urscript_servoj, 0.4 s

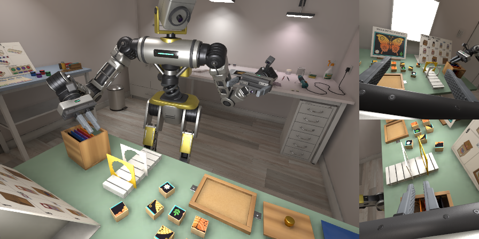R joints 29 31 -14 103 -103 86 -41, 481 -142 155, 23 72 -66, 95 -31 0, 18. L joints -31 16 75 139 -61 74 -42, 262 350 300, 86 -51 -7, -51 -86 3, 110. Torso joints 398. Base. Camera 943 281 501, -86 -21 -47, -26 97 5
servoj([0.5086, 0.5482, -0.2459, 1.7903, -1.8061, 1.4994, -0.7219]) # right
rq_move(212) # right
servoj([-0.5446, 0.2741, 1.3118, 2.4262, -1.0665, 1.2988, -0.7260]) # left
rq_move(0) # left
set_torso([0.398])
set_base([0.000, 0.000, 0.0000])

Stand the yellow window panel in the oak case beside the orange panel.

servoj([0.6970, 0.3123, -0.4040, 1.5313, -1.9195, 1.4473, -0.7749]) # right
set_base([0.000, 0.000, -0.0001])
